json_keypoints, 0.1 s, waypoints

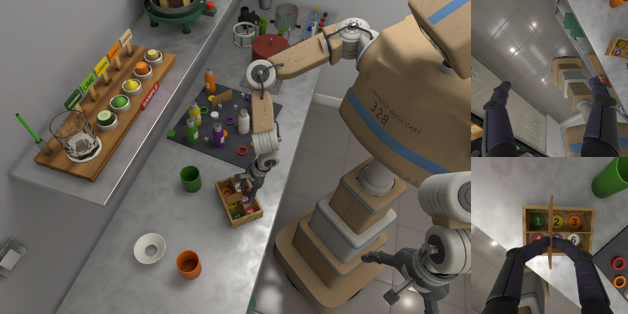R 437 -249 142, 30 -13 -94, -24 -97 6, 0, tips 0 -5 145, 0 8 145. L 455 280 568, 0 0 -100, 0 -100 0, 126, tips 0 75 146, 0 -74 147. Base. Camera 795 236 1260, -31 -47 -83, -82 57 -1
{"right": {"points": [400.4, -232.9, 255.3, 439.1, -238.8, 141.4, 434.3, -258.2, 142.5], "thumb": [0.0, -4.8, 144.8], "index": [0.0, 8.1, 145.4]}, "left": {"points": [455.2, 279.9, 687.7, 454.9, 207.0, 567.6, 455.1, 353.1, 567.8], "thumb": [0.0, 74.6, 146.0], "index": [0.0, -74.1, 146.5]}, "base": [0.0, 0.0, 0.000]}

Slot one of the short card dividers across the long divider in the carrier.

{"right": {"points": [400.5, -233.0, 249.4, 439.4, -238.7, 135.6, 434.6, -258.2, 136.7], "thumb": [0.0, 15.8, 132.1], "index": [0.0, -24.8, 123.5]}, "left": {"points": [454.8, 279.3, 687.1, 454.7, 206.4, 567.1, 454.8, 352.5, 567.2]}}
